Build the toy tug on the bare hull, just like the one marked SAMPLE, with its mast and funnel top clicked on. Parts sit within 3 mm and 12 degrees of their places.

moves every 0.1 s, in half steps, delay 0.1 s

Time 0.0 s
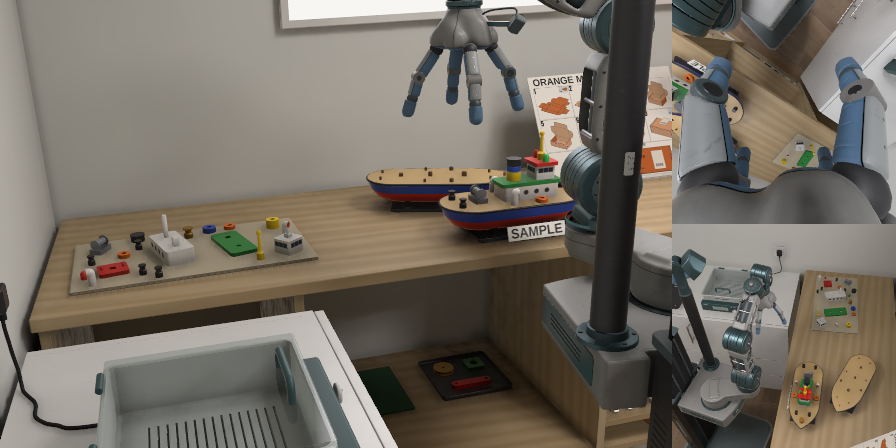C519 R550555568500600500400500495161t500407658i593500658m500593658r407500658e612526569

hold
R500494500
R500482500e500482500
R500470500e502466501
R501468498e503464499
R500480500e502478501
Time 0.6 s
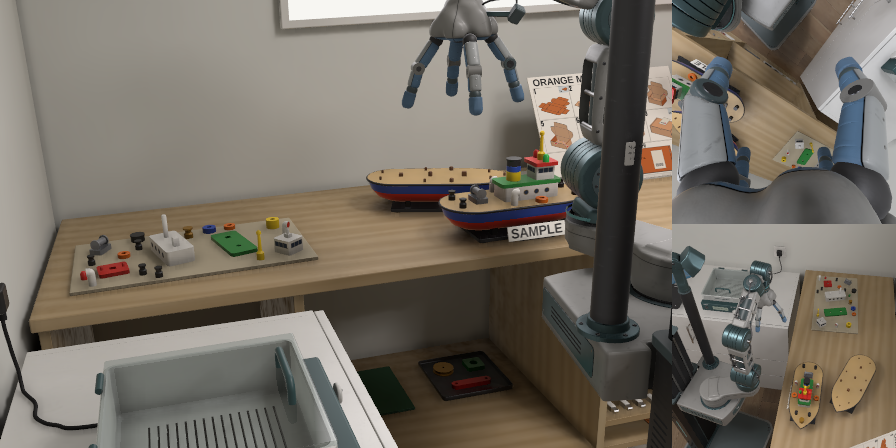C519 R550551568500600500400500495161t500407658i593500658m500593658r407500658e612522569

Re500492500
hold
hold
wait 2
B500500503
B500500507
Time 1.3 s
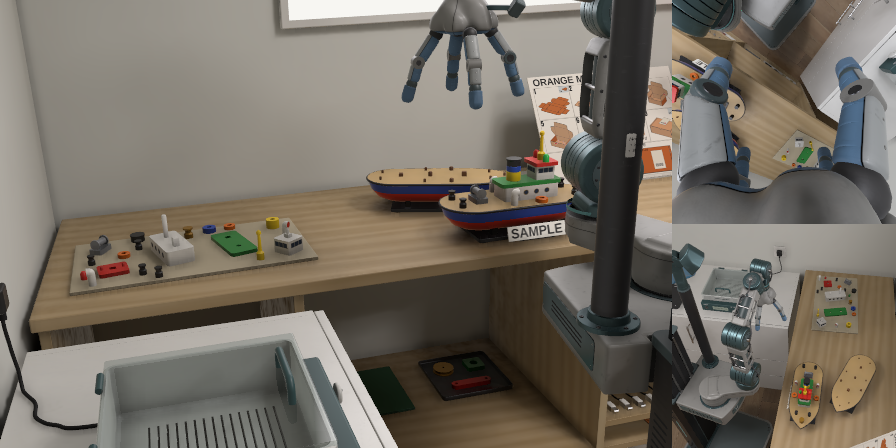C519 R549549568500600500400500495161t500407658i593500658m500593658r407500658e612519569

B501500513
B501500519
R502500501 B501500524
R501500498 B502500528
B502500533
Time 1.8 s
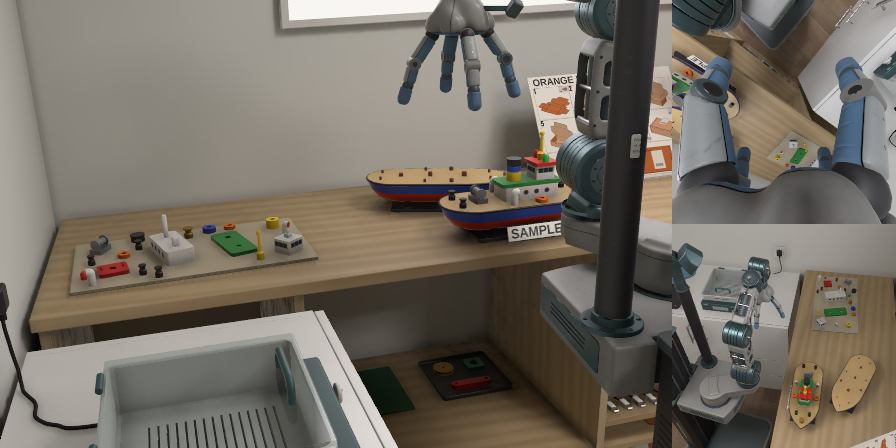C519 R546549562500600500401500489161t500407658i593500658m500593658r407500658e609519568

B502500538
B503500542
B503500546
B503500551
B503500555
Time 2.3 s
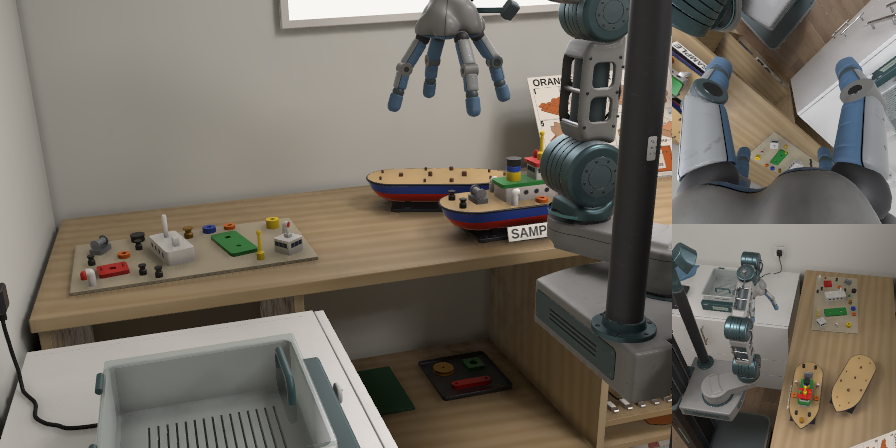C519 R541549551500600500403500475161t500407658i593500658m500593658r407500658e602519565

B504500559
R500500500 B504500562
B504500566
R500500497 B504500569
B504500572
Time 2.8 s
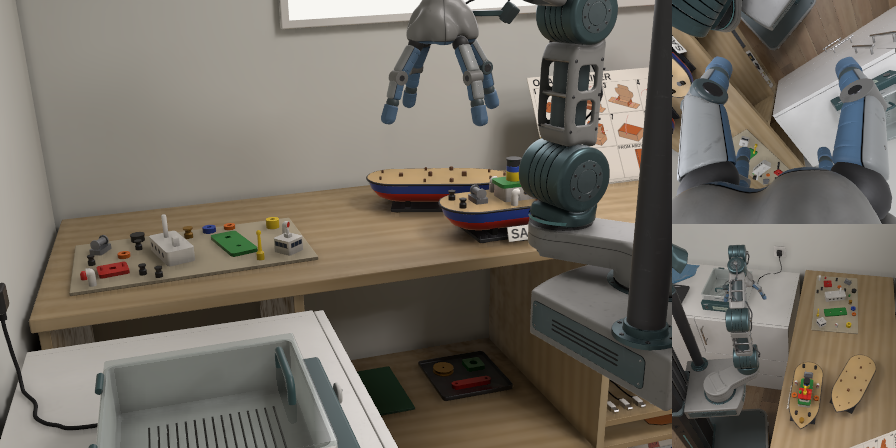C519 R535549529500600500413500451161t500407658i593500658m500593658r407500658e590519557

B505500574
B505500577
B505500580
B505500582
B505500583
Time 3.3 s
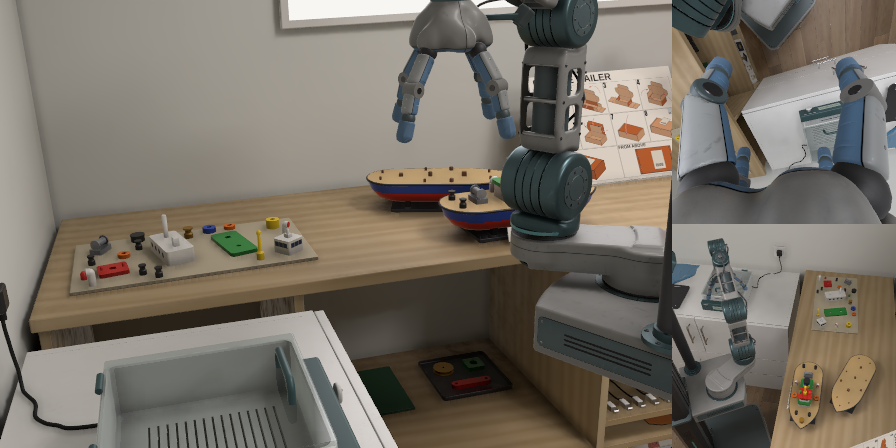C519 R536549502500600500431500428161t500407658i593500658m500593658r407500658e580519545

R500498500 B505500584
B505500585
B505500586
B506500586
B506500586
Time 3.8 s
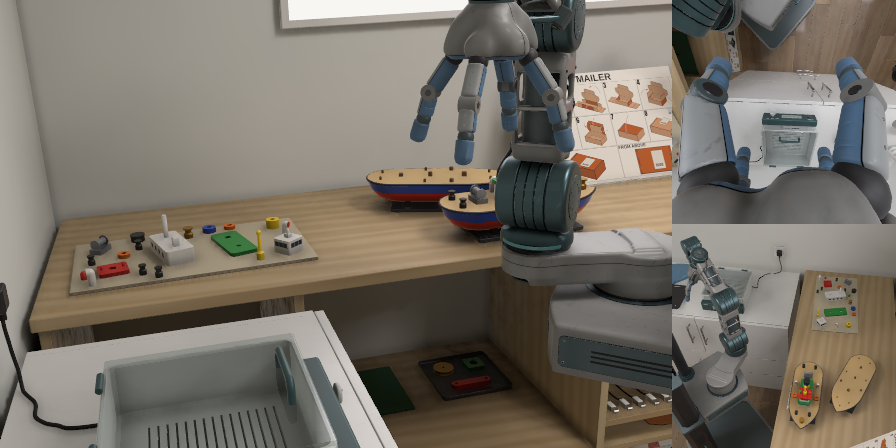C519 R545549475500600500458500409161t500407658i593500658m500593658r407500658e573519530

B505500586
B505500586
B505500584
B505500582
B505500581
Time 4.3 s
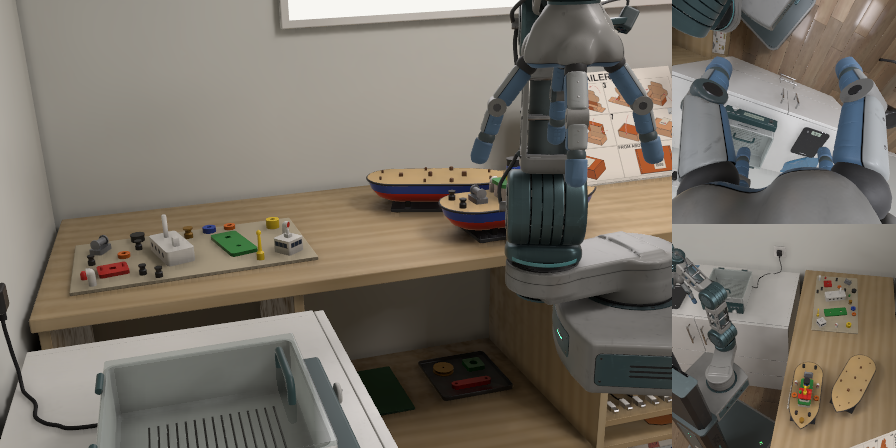C519 R561549454500600500486500401161t500407658i593500658m500593658r407500658e572519516

B505500579
B505500577
B505500574
B505500571
B504500568
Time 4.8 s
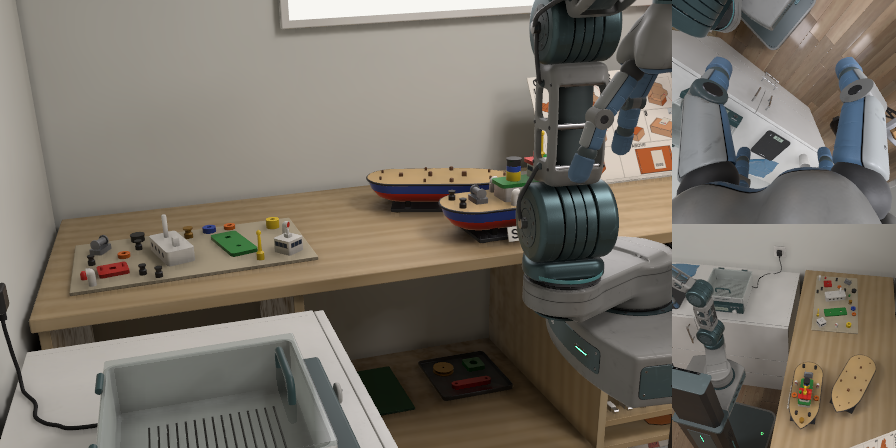C519 R583549438500600500515500401161t500407658i593500658m500593658r407500658e575519501

B504500565
B504500561
B504500556
R498500501 B504500552
B503500548
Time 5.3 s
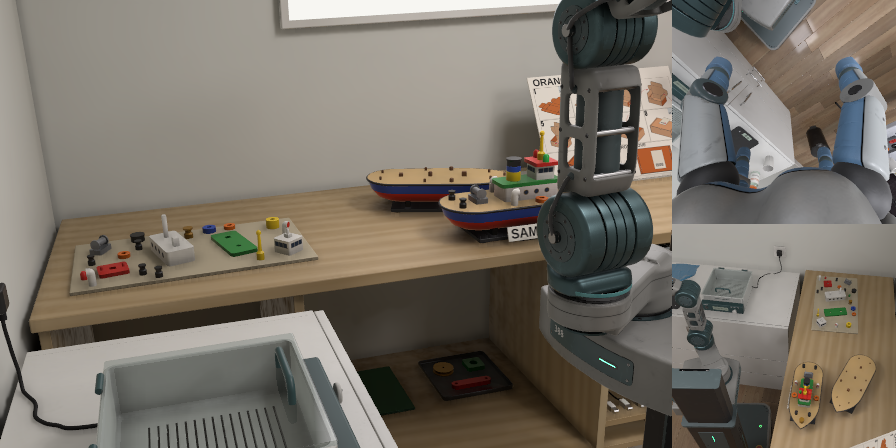C519 R603549431500600500539500408161t500407658i593500658m500593658r407500658e580519489

B503500544
R500500500 B503500539
B502500534
B502500529
B502500524
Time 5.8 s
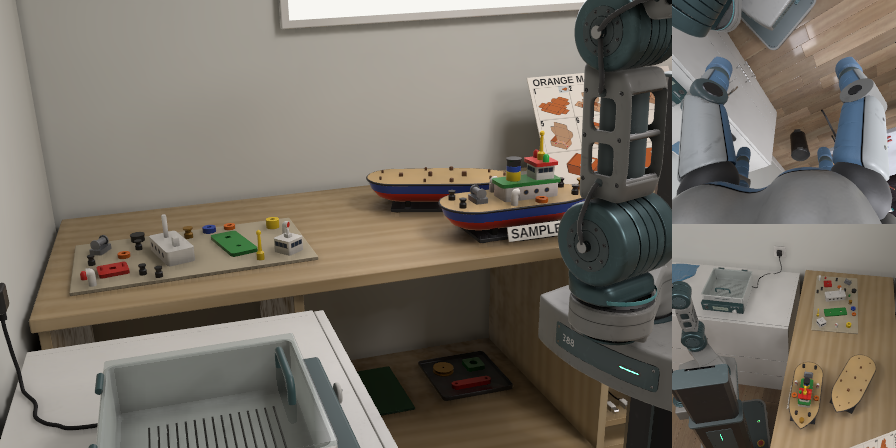C519 R618549428500600500554500416161t500407658i593500658m500593658r407500658e586519482

B501500520
R498500501 B501500514
B501500509
hold
B495500496
